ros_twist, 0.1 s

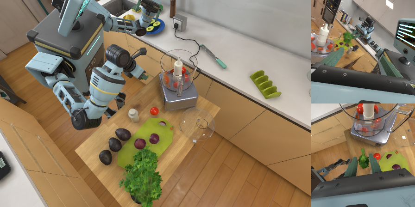R 493 -157 1198, 24 38 -89, 84 -54 -1, 34. L 420 215 1298, 1 -99 -10, -92 -5 40, 110. Base. Camera 713 -628 1773, -17 48 -86, 97 25 -5

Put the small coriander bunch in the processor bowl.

right_twist: {linear: {x: 0.167, y: 0.136, z: 0.086}, angular: {x: -0.35, y: 0.25, z: -0.23}}
right_gripper: {position: 0.033}
left_twist: {linear: {x: 0.000, y: 0.000, z: 0.000}, angular: {x: 0.00, y: 0.00, z: 0.00}}
left_gripper: {position: 0.110}
cmd_vel: {linear: {x: 0.000, y: 0.000}, angular: {z: 0.00}}
